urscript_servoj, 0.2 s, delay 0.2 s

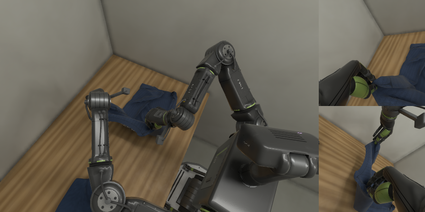R joints 124 23 -100 124 82 -85 104, 394 -33 257, 0 0 -100, 100 -8 0, 0, tips 18 46 121, 24 59 126, 3 58 125, -12 52 122, -28 54 109. L joints 103 15 -86 63 84 -68 23, 633 14 279, 0 1 -100, -88 47 0, 0, tips 15 -38 124, 22 -52 126, 2 -49 126, -13 -47 121, -28 -49 109. Torso joints 366. Base. Camera 240 235 984, 23 -44 -87, -84 -54 5
servoj([2.1672, 0.4093, -1.7455, 2.1592, 1.4335, -1.4812, 1.8219]) # right
rq_move(255) # right
set_thumb([0.018, 0.046, 0.121]) # right
set_index([0.024, 0.059, 0.126]) # right
set_middle([0.003, 0.058, 0.125]) # right
set_ring([-0.012, 0.052, 0.122]) # right
set_little([-0.028, 0.054, 0.109]) # right
servoj([1.7948, 0.2551, -1.5075, 1.1017, 1.4589, -1.1788, 0.4008]) # left
rq_move(255) # left
set_thumb([0.015, -0.038, 0.124]) # left
set_index([0.022, -0.052, 0.126]) # left
set_middle([0.002, -0.049, 0.126]) # left
set_ring([-0.013, -0.047, 0.121]) # left
set_little([-0.028, -0.049, 0.109]) # left
set_torso([0.366])
set_base([0.000, 0.000, 0.0000])

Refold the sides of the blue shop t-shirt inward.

servoj([2.1064, 0.2623, -1.7725, 2.1205, 1.3698, -1.4869, 1.9515]) # right
set_thumb([0.019, 0.070, 0.108]) # right
set_index([0.020, 0.040, 0.118]) # right
set_middle([0.004, 0.048, 0.121]) # right
servoj([1.7226, 0.3894, -1.5120, 1.2423, 1.4248, -1.1257, 0.3965]) # left
set_thumb([0.020, -0.073, 0.106]) # left
set_index([0.018, -0.029, 0.115]) # left
set_middle([0.005, -0.038, 0.119]) # left
set_base([0.000, 0.000, 0.0001])
